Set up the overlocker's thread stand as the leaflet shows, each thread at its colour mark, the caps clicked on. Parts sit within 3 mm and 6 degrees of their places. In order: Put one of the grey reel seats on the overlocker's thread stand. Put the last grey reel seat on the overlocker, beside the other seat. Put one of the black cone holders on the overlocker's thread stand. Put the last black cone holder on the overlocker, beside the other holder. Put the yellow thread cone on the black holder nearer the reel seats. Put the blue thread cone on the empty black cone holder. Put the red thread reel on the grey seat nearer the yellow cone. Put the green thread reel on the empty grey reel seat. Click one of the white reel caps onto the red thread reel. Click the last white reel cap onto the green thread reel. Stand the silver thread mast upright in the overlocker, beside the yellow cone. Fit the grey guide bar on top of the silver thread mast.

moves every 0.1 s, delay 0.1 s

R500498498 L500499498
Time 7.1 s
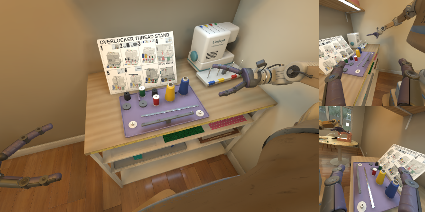C550 R560596363401511505503483598126t500426646i500574647e620557301 L432587285584513552553502415126t500575646i500426647e380586193 E469549

B500497503
B498489511
B497479521
B496469531
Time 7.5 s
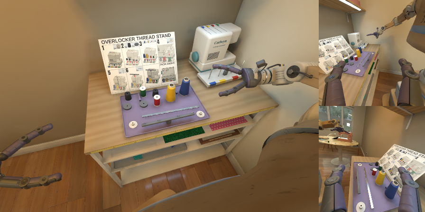C549 R560595363401511505503483598126t500426646i500574647e621557300 L433587285584513552553502415126t500575646i500426647e379586194 E469549

B495460539
B494453547
B493447553
B493444555
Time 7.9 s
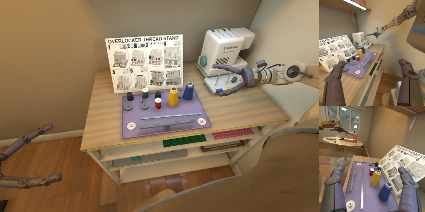C549 R560596363401511505503483598126t500426646i500574647e619557298 L432587285584513552553502415126t500575646i500426647e377586195 E469549

B493441557
B494444555
B494448552
B494452548
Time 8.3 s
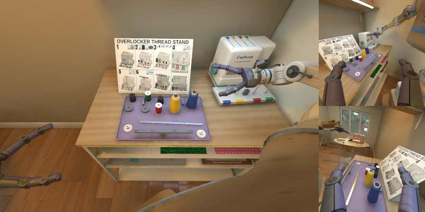C550 R560596363401510505503483599126t500426646i500574647e618557298 L432587285584514552553502415126t500575646i500426647e376586195 E469549

B495459541
B496469531
B497478522
B498490510
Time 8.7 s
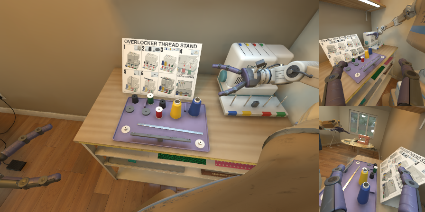C550 R559596363401510505503483599126t500426646i500574647e618557299 L432587285584514552553502415126t500575646i500426647e377586193 E469549

L498499498
hold
hold
hold
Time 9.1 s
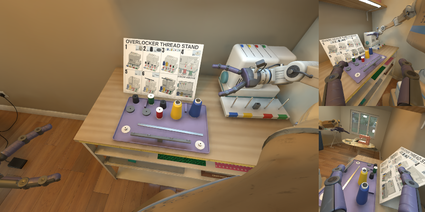C549 R560596363401511505503483598126t500426646i500574647e620557301 L432587285584513552553502415126t500575646i500426647e380586193 E469549

hold
hold
hold
hold
E488502
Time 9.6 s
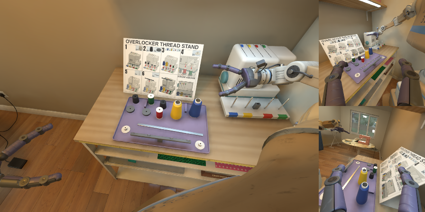C550 R560596363401511505503483599126t500426646i500574647e620557301 L432587285584513552552502415126t500575646i500426647e380586193 E469549

E465505
E442508
E435509
E450507
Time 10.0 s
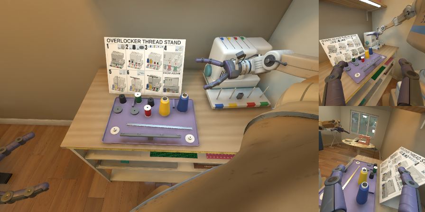C551 R539595371401511490489483598126t500426646i500574647e608557319 L425587274575513564565502424126t500575646i500426647e386586176 E460551

hold
hold
hold
hold
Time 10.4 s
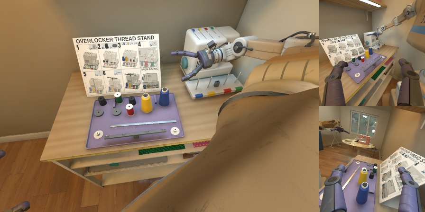C552 R520595375403511477476483595126t500426646i500574647e595557333 L419586264566513574574502433126t500575646i500426647e395585162 E452552

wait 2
R487503496500502498500t500503500i500497500
R472508493499503496500t500512500i500488500
R460512491498505495500t500512500
R454514491498506493500t500510499i500490499
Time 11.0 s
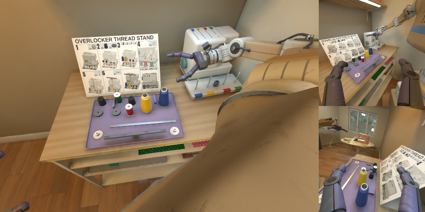C552 R513597374403513479477485596122t500431647i500569647e594559332 L419586264566513574574502433126t500575646i500426647e395585161 E452552

R451515490498507492500t500507500i500490500
R452516489498508491500t500505500i500489500
R453518488498508490500t500505500i500488500
R452519488498507490500t500506500i500489500
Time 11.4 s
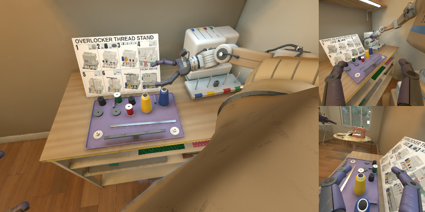C552 R494605371403523487485490598096t500442646i500555647e591566332 L419586264566514574575502433126t500575646i500426647e395585161 E452552

R451518488498507490500t500507500i500489500
R452517489498507489500t500508500i500489500
R451518489498508488500t500508500i500495500
R451518490497508488500t500508500i500495500
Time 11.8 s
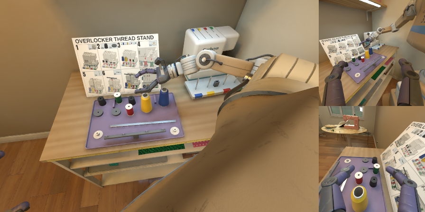C552 R473613367407536496494495600074t500451646i500541647e581576335 L419586264566514574575502433126t500575646i500426647e395585161 E452552

R452517490496508487500t500508500
R451516491496509486500t500498500i500498500
R450516491496510485500t500505499i500488498
R451515489496510484500t500504500i500499500
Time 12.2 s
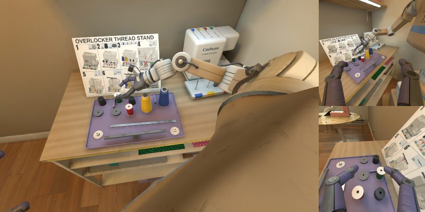C552 R452622364415553504505501600062t500459646i500537647e562585338 L419586264566513574575502433126t500575646i500426647e395585161 E452552

R452515487497511482500t500508499i500492499
R454513487498512481500t500502500i500505500
R463510487499511483500i500505500
R473506488500509486500
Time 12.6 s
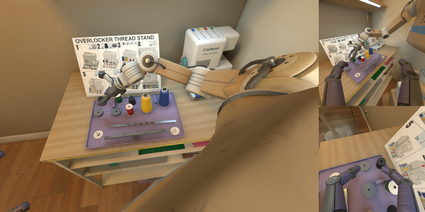C552 R432630360432572513521503598050t500464646i500531646e533586338 L420586264566513574575502433126t500575646i500426647e395585161 E452552

R488502492500506492500
hold
hold
hold
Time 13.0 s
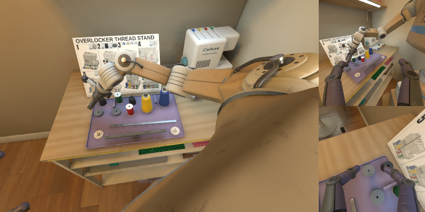C552 R425632357444581518530500595056t500464646i500536646e519583336 L420586264566513574575502433126t500575646i500426647e396585161 E452552

hold
hold
hold
R503498499
hold
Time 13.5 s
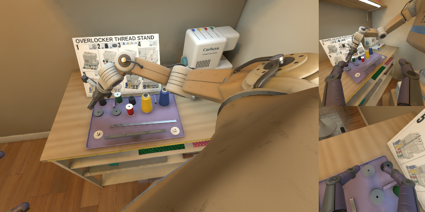C552 R425632357444581518530500595056t500464646i500537646e519583335 L420586264566513574574502433126t500575646i500426647e396585161 E452552

hold
hold
R500512498
R498526495
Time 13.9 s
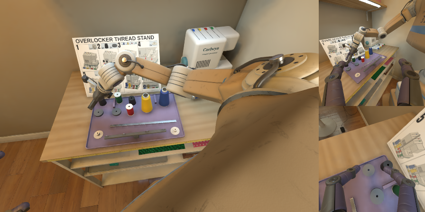C552 R425632357444581518530500595056t500464646i500537646e519583336 L420586264566513574574502433126t500575646i500426647e396585161 E452552

R498534494
R498534495
R499526497
R501516498
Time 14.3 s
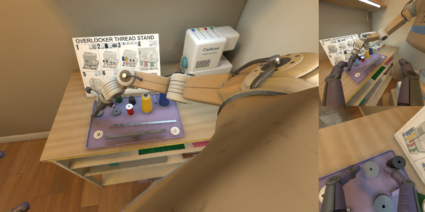C552 R424647354444581517530500595056t500463646i500537646e519587332 L420586264566513574575502433126t500575646i500426647e396585161 E452552

R502507499
hold
Ri500500501
Rt500505501i500495501
Rt500505500
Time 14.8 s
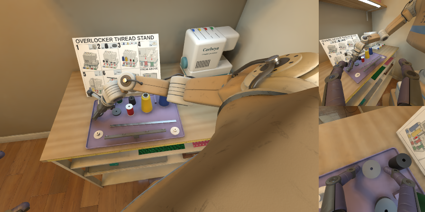C552 R423650355444581518530500595056t500464646i500537646e519589331 L420586264566513574574502433126t500575646i500426647e395585162 E452552

hold
Rt500506500i500495500
Rt500505500i500495500
Rt500505500i500495500
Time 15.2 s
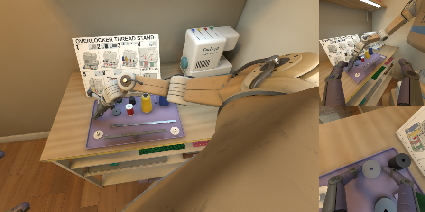C552 R423650355444580518530500595048t500469646i500534647e519589331 L419586264566513574574502433126t500575646i500426647e395585162 E452552

Rt500505500i500495500
Rt500505500i500495500
Rt500505500i500495500
Rt500501500i500498500
R502502500500500499500t500507498i500489498
Rt500513495i500480494
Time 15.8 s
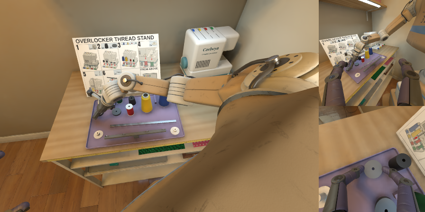C552 R423649355443580518530500595042t500474647i500532647e519589331 L419586264566513574574502433126t500575646i500426647e395585162 E452552

Rt500517494i500474492
hold
Rt500517495
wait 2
R504484500500501500500
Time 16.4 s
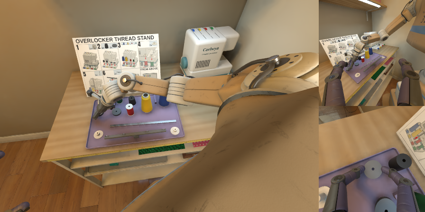C552 R423650355444581518530500595038t500475646i500530646e519589331 L419586264566513574574502433126t500575646i500426647e395585162 E452552

R507468502500503500500
R513461507501509501500
R521464511502515502500e513510497
R525472513503518503500e514518488
